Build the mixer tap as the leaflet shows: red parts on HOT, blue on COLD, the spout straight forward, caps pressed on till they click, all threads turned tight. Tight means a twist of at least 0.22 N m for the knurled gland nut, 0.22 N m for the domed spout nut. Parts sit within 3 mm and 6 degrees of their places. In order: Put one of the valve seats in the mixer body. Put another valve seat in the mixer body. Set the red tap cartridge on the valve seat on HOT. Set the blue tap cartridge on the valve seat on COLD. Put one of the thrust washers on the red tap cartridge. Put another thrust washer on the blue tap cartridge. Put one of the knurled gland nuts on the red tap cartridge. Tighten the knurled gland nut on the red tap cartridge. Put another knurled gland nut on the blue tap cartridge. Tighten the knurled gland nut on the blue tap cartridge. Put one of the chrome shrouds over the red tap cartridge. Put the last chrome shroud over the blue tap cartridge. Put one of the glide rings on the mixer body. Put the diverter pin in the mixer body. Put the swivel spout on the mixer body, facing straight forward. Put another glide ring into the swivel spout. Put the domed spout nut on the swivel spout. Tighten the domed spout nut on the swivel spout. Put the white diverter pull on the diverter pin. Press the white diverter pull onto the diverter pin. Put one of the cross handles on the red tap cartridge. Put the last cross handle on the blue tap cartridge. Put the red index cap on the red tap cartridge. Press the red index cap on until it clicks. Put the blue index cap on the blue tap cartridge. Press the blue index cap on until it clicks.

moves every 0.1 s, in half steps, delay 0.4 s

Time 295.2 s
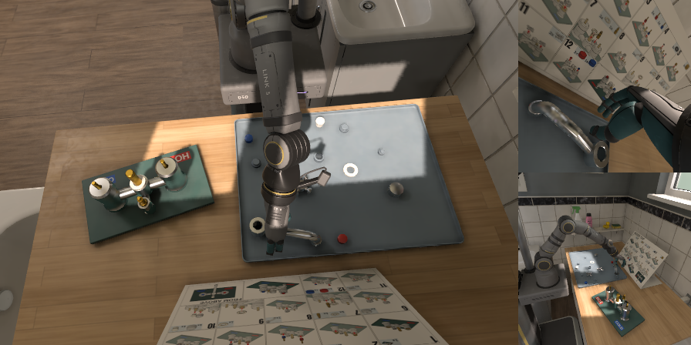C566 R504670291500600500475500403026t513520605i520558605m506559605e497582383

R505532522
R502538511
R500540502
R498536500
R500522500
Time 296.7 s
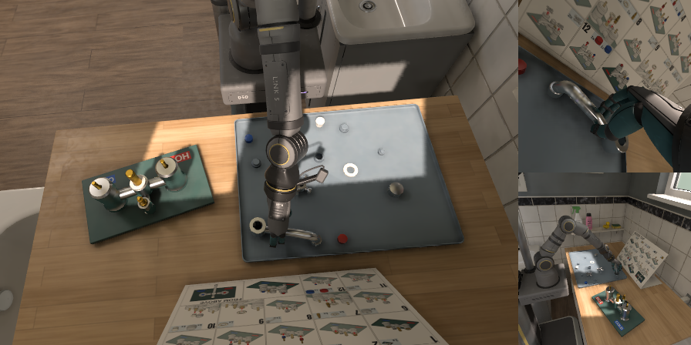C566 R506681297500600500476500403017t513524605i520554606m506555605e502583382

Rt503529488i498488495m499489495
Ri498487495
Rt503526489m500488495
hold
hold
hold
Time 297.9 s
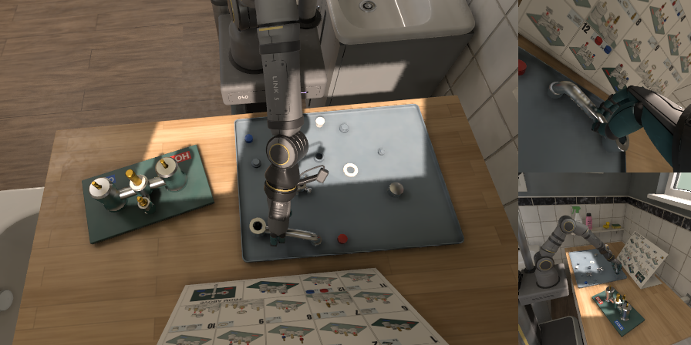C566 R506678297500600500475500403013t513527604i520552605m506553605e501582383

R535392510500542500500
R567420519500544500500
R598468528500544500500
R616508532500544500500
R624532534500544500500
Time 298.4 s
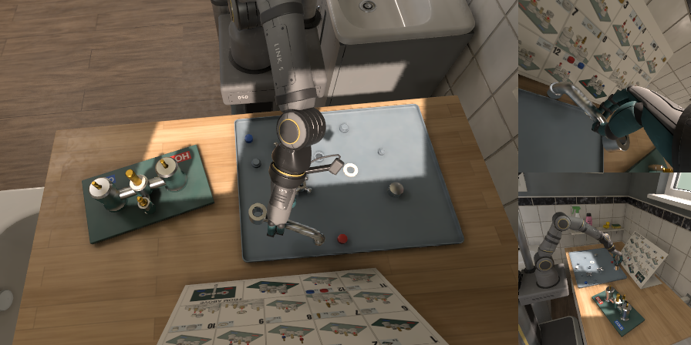C566 R507657297500600500453500412013t513527604i520552605m506553605e501577391

R624538534500544500500
R623540536500544500500
R621542536500544500500
R617550535500542500500
R607558532500542500500
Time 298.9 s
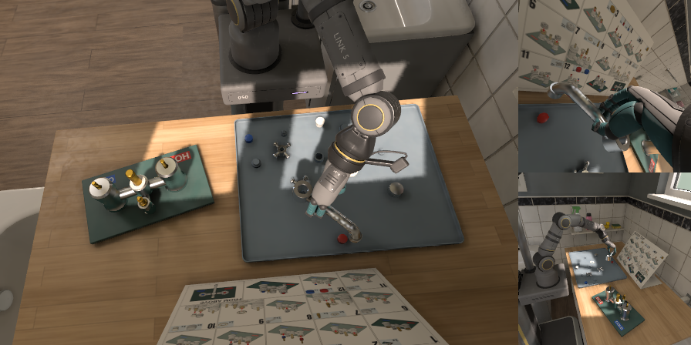C566 R532657304500600500426500433013t513527604i520552605m506553605e513582387

R581570524500538500500
R552578516500532500500
R523570507500524498500
R508552502500516498500
R500528500
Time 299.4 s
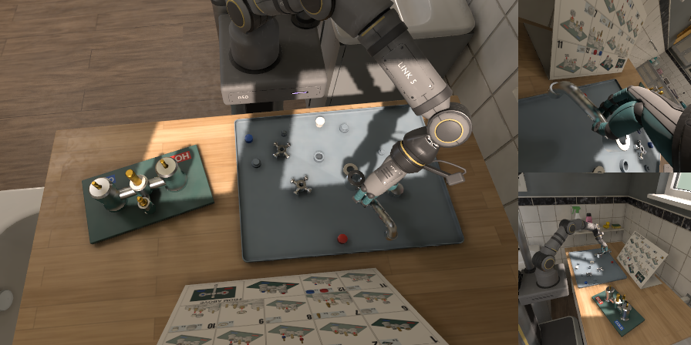C566 R557669311500600500408500461013t513527604i520552605m506553605e530600380

hold
hold
hold
hold
hold
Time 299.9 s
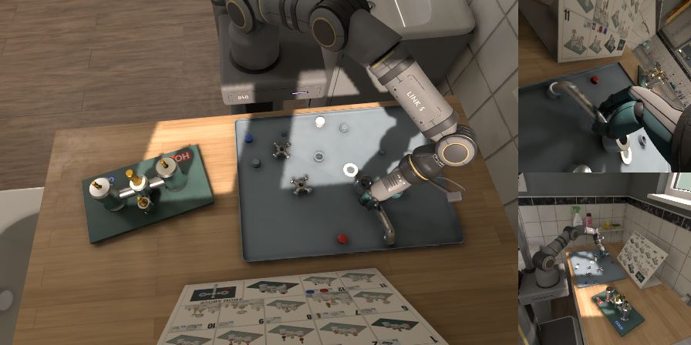C566 R561680312500600501404500472013t513527604i520552605m506553605e534610377

hold
R496496499
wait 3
Rt503520493i498490497m499490496
Rt501507498i499496499m499497499
Rt500499500i500501500m500501500
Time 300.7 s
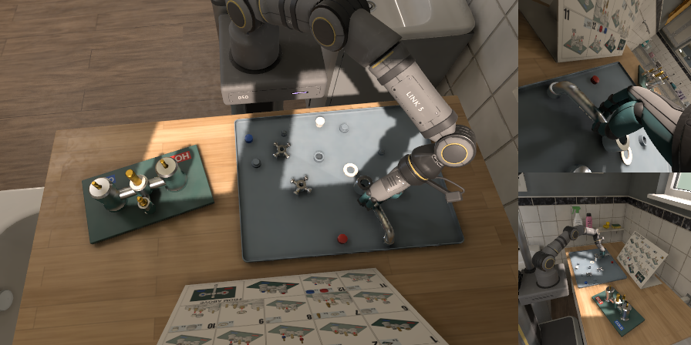C566 R560680312500600501404500472013t513527604i520552605m506553605e534609377

Ri500501500
R498498502500502500500t500499500i500502500m501502500
Rt500498500i500502500m500503500
Rt500495500i500505500m500505500
R498500500i500504500m499503500
Rm499502500
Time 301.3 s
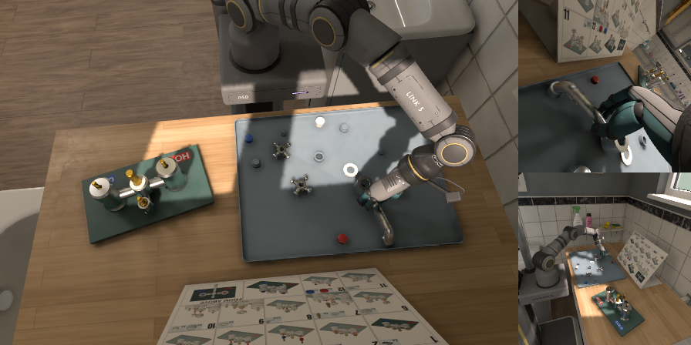C566 R560680312500600500404500472017t513525605i520554606m506554605e534609377

R498496500500498500500t500499500
R498484500500492500500
R498468500500484500500
R498458500500466500500
R498456500500448500500
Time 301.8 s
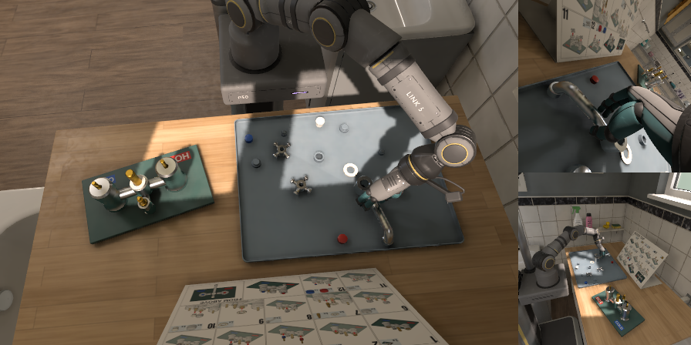C566 R560680312500600501404500473026t513520605i520559606m506558605e534610377

R498456500500436500500
R498458502500432498500
R498458500500432498500e453432528
R498458500500432500500
R498456500498432500500
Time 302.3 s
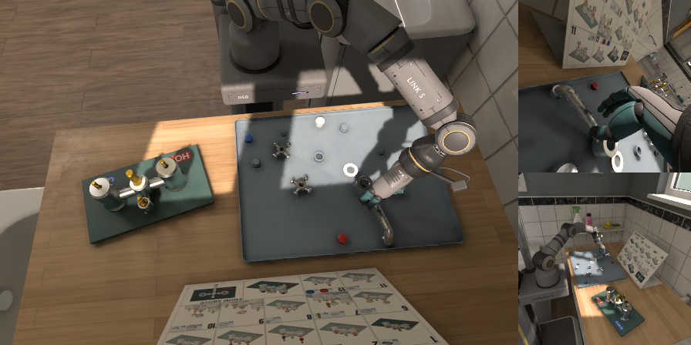C566 R560673312500600500413500451026t513520605i520559606m505559605e530598382

R498456500500432500500
R498456502500432498500
R498460500500434498500
R498476500500432498500
R498494500500432500500
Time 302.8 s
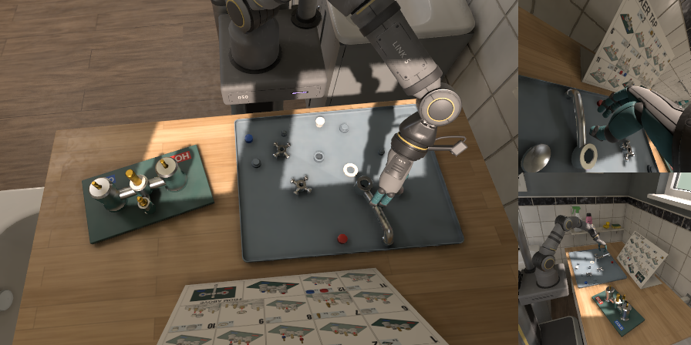C566 R560663312500600500450500413026t513520605i520559606m505559605e520584389

R498514500500432500500
R498526500500434500500
R498528500500434498500
R498522500500434498500
R498516500500434498500
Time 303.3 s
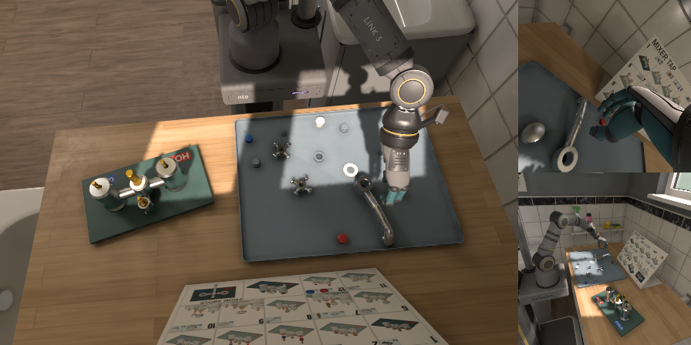C566 R561658312500600500496500400026t513520605i520559606m505559605e512579392

R498514500500432500500
R498510498500432500500
R498508498500432498500
R498508498502432498500e413562433
R498508498500432498500
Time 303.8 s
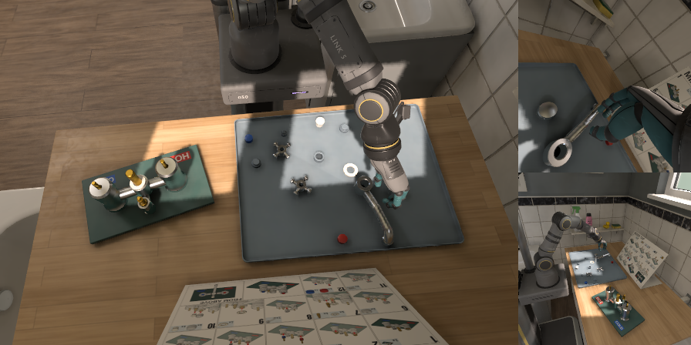C566 R561663312500600500550500413026t513520605i520559606m505559605e500580386

R498508498500430498500
R498508500500430498500
R498510500500430498500
R498510500500432498500
R498512500500432500500
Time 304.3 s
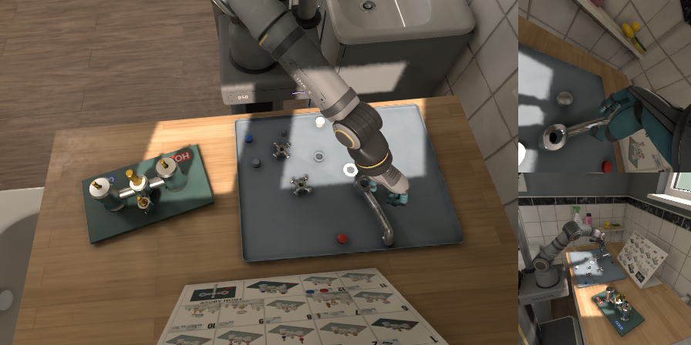C566 R561666312499600500587500451026t513520605i520559606m505559605e483592372

R498512500500434500500
R498514500502442500500
R500514502502454500500
R500510502500474500500
R500504502500488500500
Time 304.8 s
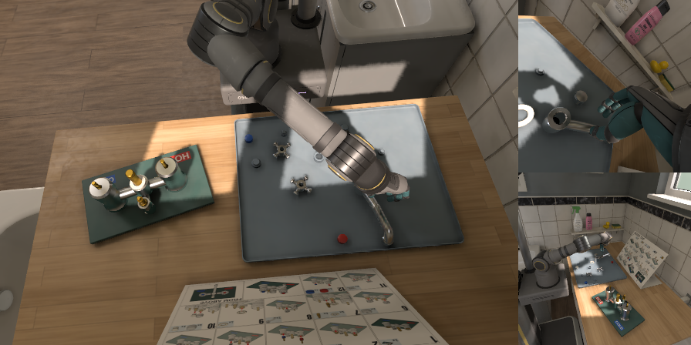C566 R561668312500600500600500502026t513520605i520559606m505559605e480609362

hold
hold
hold
R498510500
R498522500500498500500
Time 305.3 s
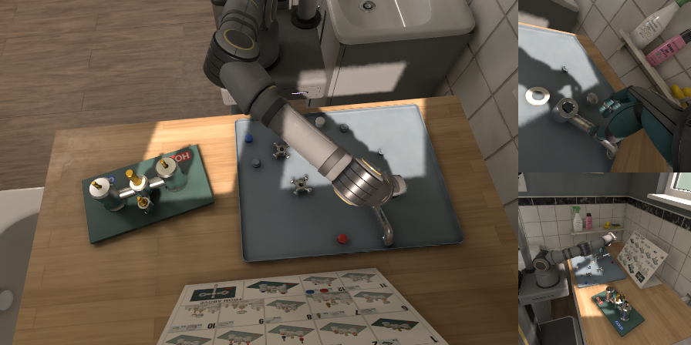C566 R561670312500600500596500528026t513520605i520559606m505559605e484615360

R498536500
R500542498
R500540500
R500534500
hold
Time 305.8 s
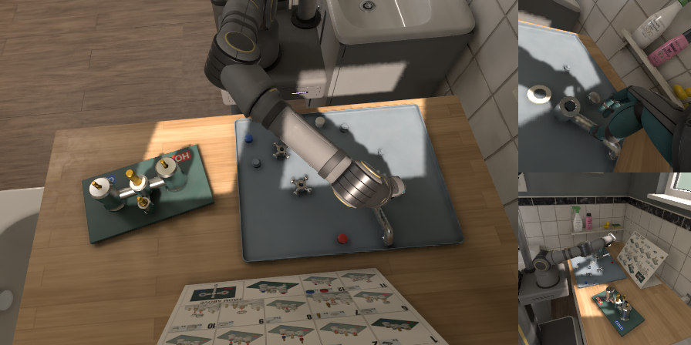C566 R561674312500600501596500529026t513520605i520559606m505559605e485616359

R498510500
hold
Rt500504500i500496500m500497500
Rt500506500i500494500m500495500
Rt500506500i500494500m500495500
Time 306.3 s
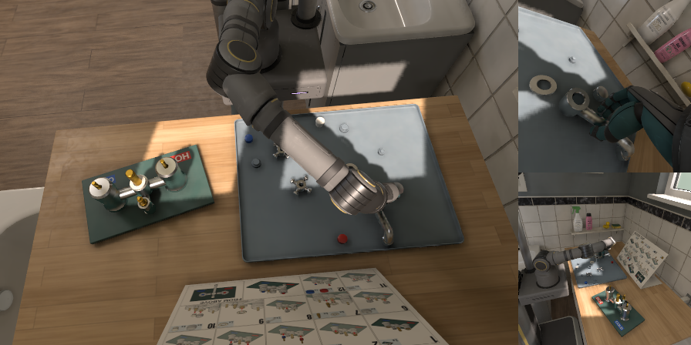C566 R561680312500600501596500529026t513520605i520559606m505559605e485619358

Rt500505500i500493500m500495500
Rt500500499i500493500m500495500
Rt500502499i500497499m500499500
Rt501512496i499494497m500496498
Rt502524492i498491496m499493496
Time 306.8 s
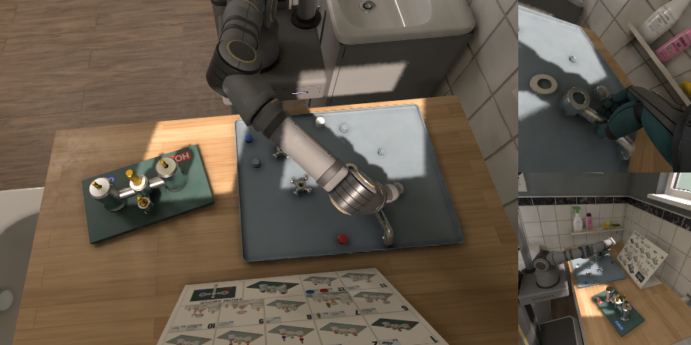C566 R561681312500600501596500529017t513524605i520553606m505554605e485619358

Rt503530488i497487495m499489495
Rt503528489i497486495m499489495
hold
Rt504526489i498485494
hold
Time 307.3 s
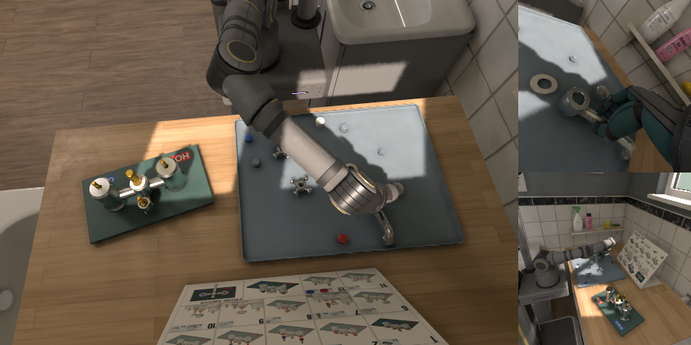C566 R561681312500600501596500529013t512526604i520552606m505552605e485619358

hold
R500476500498504500500
R500452500498512500500
R498420502498526500500
R493400503500540500500e469432530
R476394505500550500500
R456400506500554500500
R427424512500554500500
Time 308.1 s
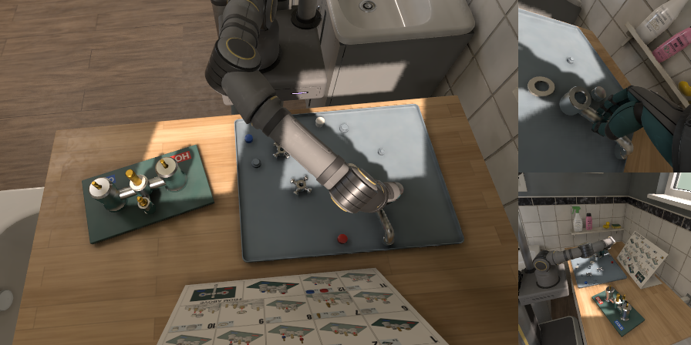C566 R561676312500600500597500525013t512526604i520552606m505552605e483614360

R406448516500554500500
R393466519500554502500
R389474518500554502500
R389478520500554502500
R387478518500554500500
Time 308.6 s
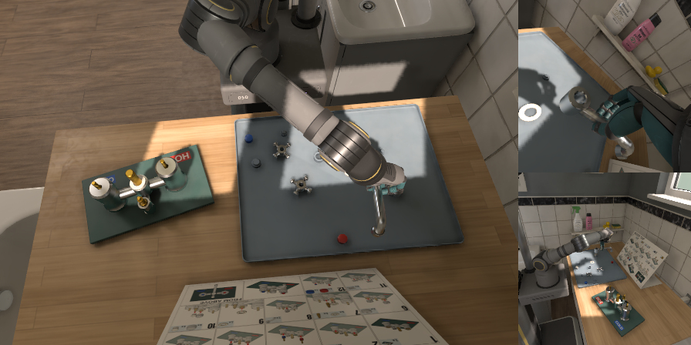C566 R552656313500600499599500486013t512526604i520552606m505552605e471596373

R387478518500554500500
R387478518500554502500e494456597
R389478518500554502500
R389478518500554502500
R389478518500556502500
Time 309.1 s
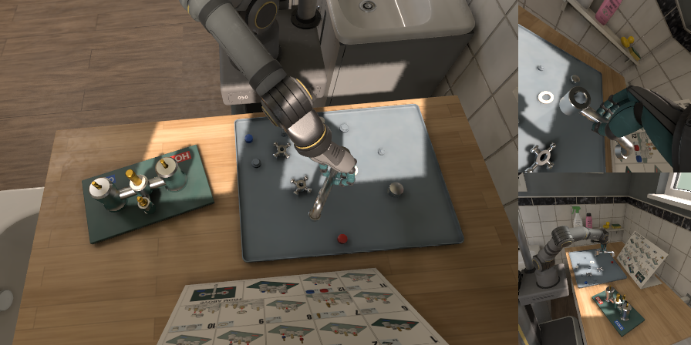C566 R527650318499600499584500446013t512526604i520552606m505552605e463582396

R387478518500556502500
R390478516500554502500
R390478516502554502500
R392478517502554500500t503526489m500488494
R394478515502554502500
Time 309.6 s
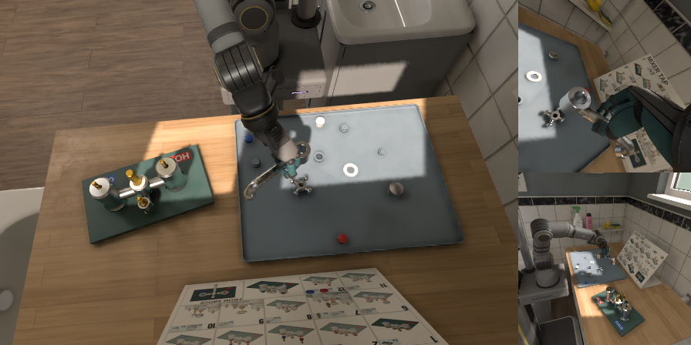C566 R502645322498600499554500416013t512526604i520552606m505552605e466574416

R394476515500554502500
R394476515500554502500
R394476515500556502500
R394478515502556502500e520496511
R395476513502554502500e509498504
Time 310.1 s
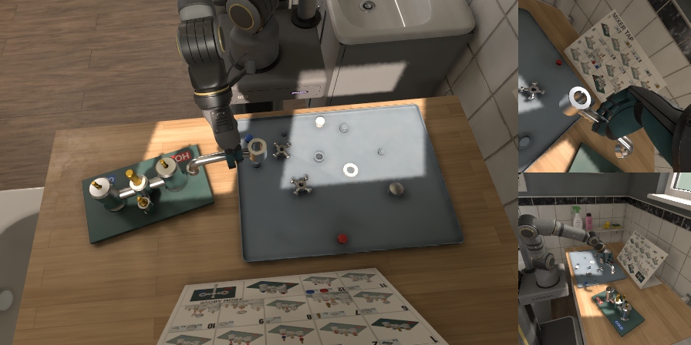C566 R480642326498600500519501402013t512526604i520552606m505552605e471572426

R392476515502554502500e502500498
R392476515501554504500e508498492
R392478515501556504500
R394478515500556502500
R396480514500554502500
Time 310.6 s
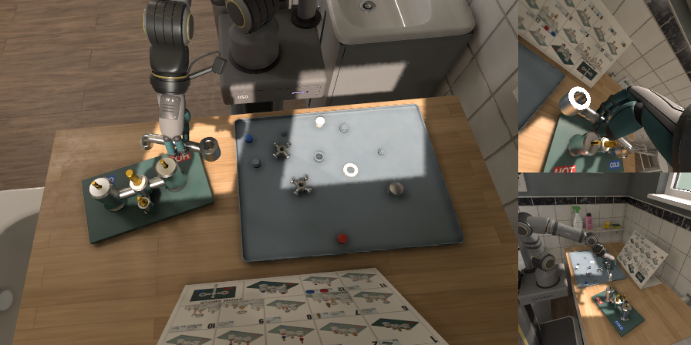C566 R455637330497600502473501404013t512526604i520552606m505552605e475571430

R403498513502552502500
R411512513502552502500
R433538507501552504500
R454564502499552506500
R476578499501542504500
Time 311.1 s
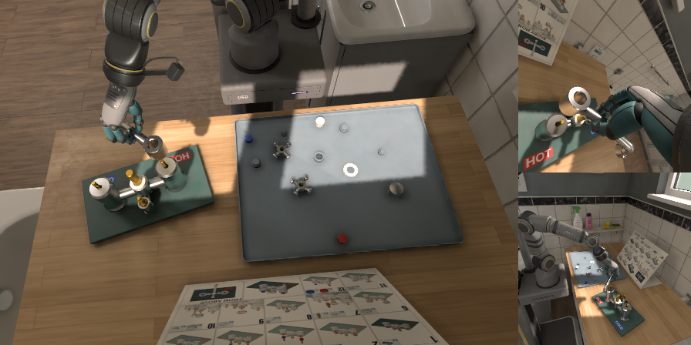C566 R431633334498600504435501424013t512526604i520552606m505552605e481570422

R490568500500532502500
R498542500500518502500
R500518500
hold
hold
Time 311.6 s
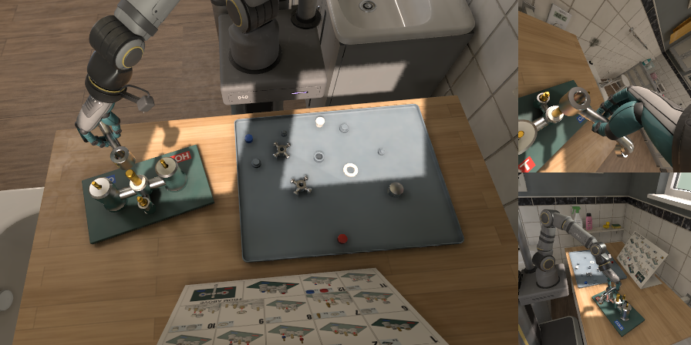C566 R420645336498600505412501453013t512526604i520552605m505552605e499574397

R500498498
hold
hold
R500498498
R502498498
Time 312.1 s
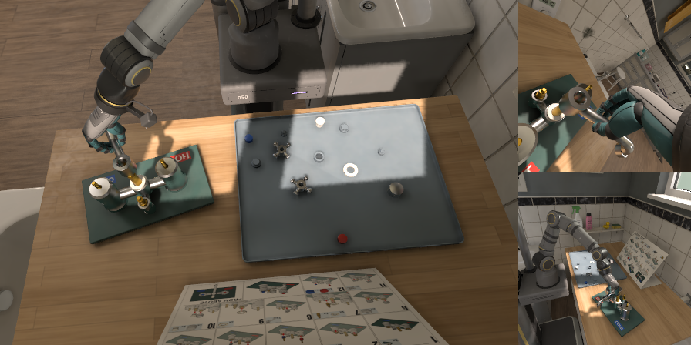C566 R419649336497600505409500458013t512526604i520552605m505552605e500575395

hold
hold
hold
R495510503487504493500
R490522506474506486500
R490528510469506483500
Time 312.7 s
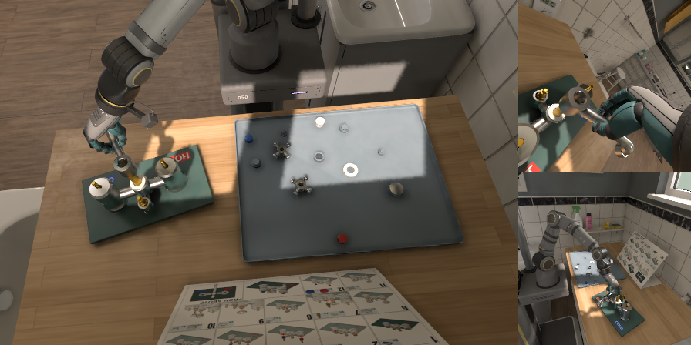C566 R420649336497600505409500458013t512526604i520552605m505552605e500575395

R492524508474504488500
R497518505485500493500
R500512502t505526489i498486495m499487493e494500499
R500506500498500500500e504502491
R500502498e509504488
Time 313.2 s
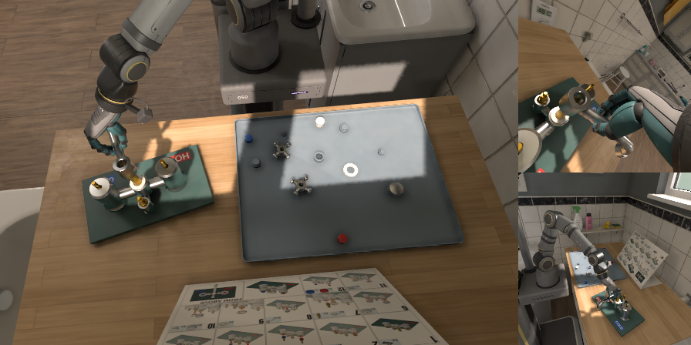C566 R419653337506599489408501461013t512526604i520552605m505552605e494573399

R501500496
R501498494504500501500
R502496492511500505500
R502494490517500508500
R504494491522500511500
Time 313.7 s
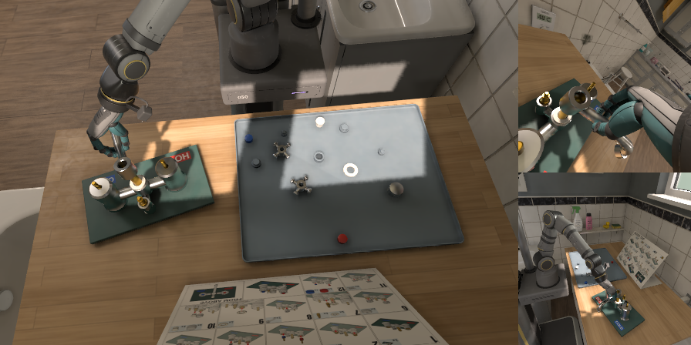C566 R419655337507599486408501460013t513526604i520552606m505552605e494573398

R504494491524500512500
R504496493520500511500
R501496494515500507500
hold
hold
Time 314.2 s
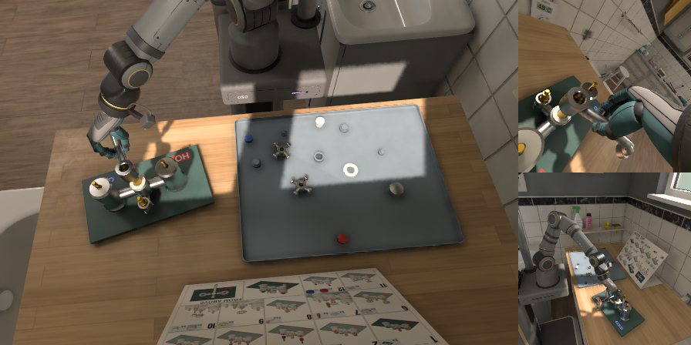C566 R419654336501600499408501460013t513526604i520552606m505552605e500576392

hold
hold
hold
R498500502
hold
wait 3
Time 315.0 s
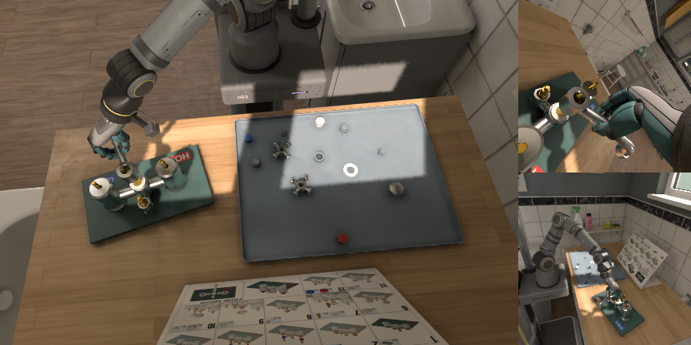C566 R419654335498600505408500460013t513526604i520552606m505552605e502578389

R498502500
R498508500
R500512500
R500512500
R500512500
R500512500
R500510500
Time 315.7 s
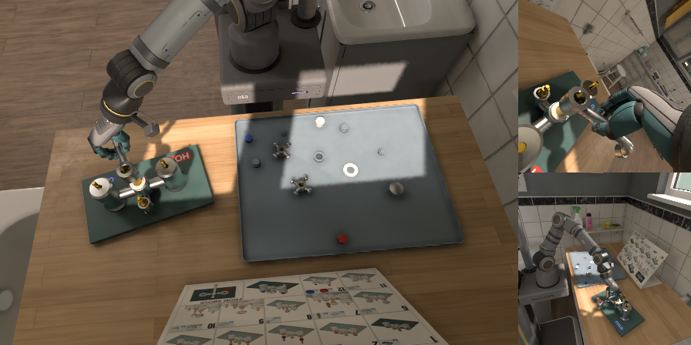C566 R419655336498600505408500460013t513526604i520552606m505552605e502578388

R500510500
R500510500
R500510500
R498510500t503526489
R498510500
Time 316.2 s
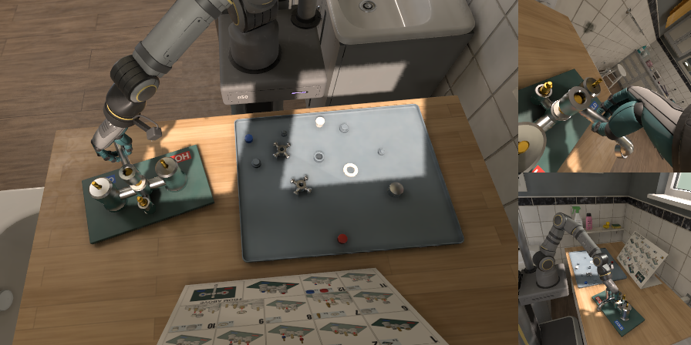C566 R419658336498600505408500460013t513526604i520552606m505552605e502579387

R498510500
R500512500
R500512500
R500510500
R500508500
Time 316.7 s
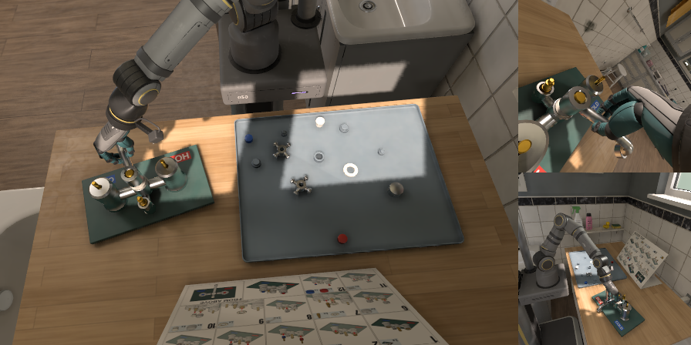C566 R419661336498600505408500460013t513526604i520552606m505552605e501580386

R500506500
R500504500
R498504500
R498504500
R500504500
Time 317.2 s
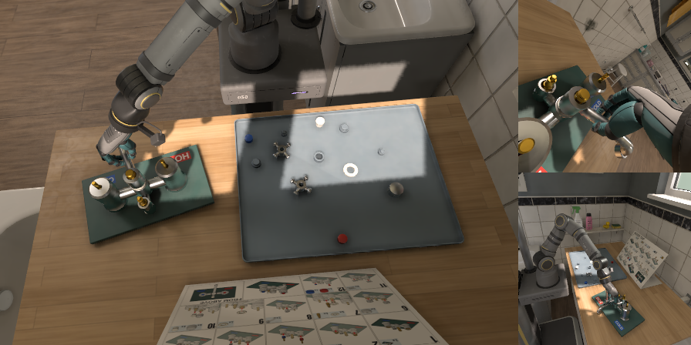C566 R419663336498600505408500460013t513526604i520552606m505552605e501580385

R500506500
R500506500
R498508500
R498498500
hold
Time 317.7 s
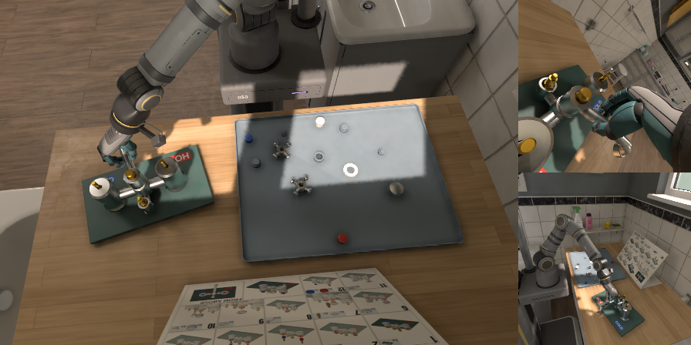C566 R419664336498600505408500460013t513526604i520552606m505552605e501580385

hold
R500498500
hold
hold
R498500500t501514496i499493498m500494497
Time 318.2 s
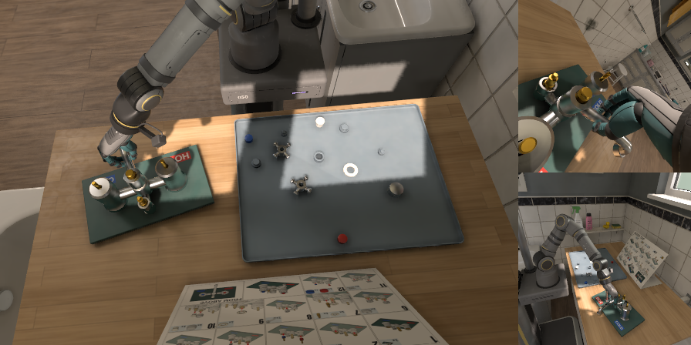C566 R419664336498600505408500460013t512526604i520552606m505552605e501580385

Rt499500500i500499500m500499500
Rt500499500i500501500m500501500
R500500500t500499500i500502500m500501500
Rt500499500i500502500m500502500
Rt500498500i500503500m500503500
Rt500495500i500505500m500506500
Rt501496500m500505500
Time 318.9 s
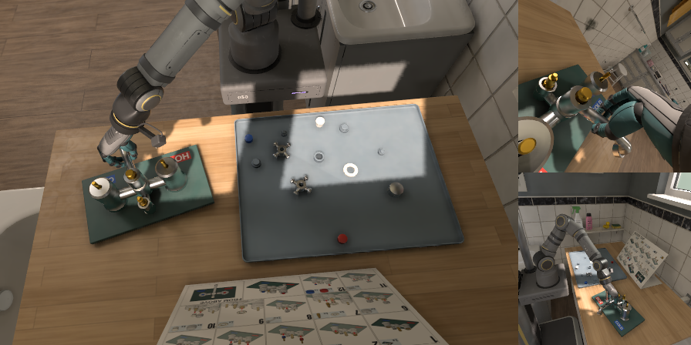C566 R419664336498600505408500460018t512524605i520554606m505554605e501581385

Rt501498499m500502500
hold
R500490500
R500482500i500500499
R500478498
R500480498
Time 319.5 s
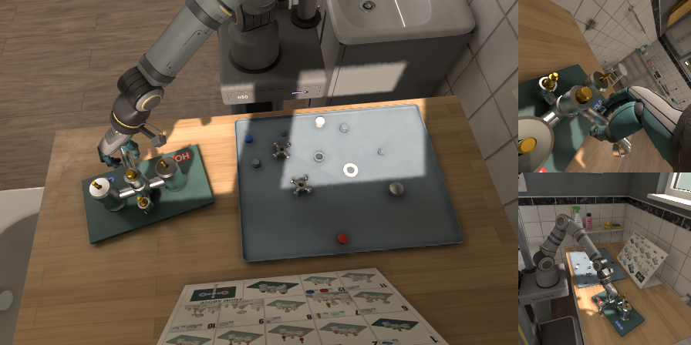C566 R419664336498600505408500460026t513520604i520559606m505559605e501581385

hold
R498494500
hold
hold
hold
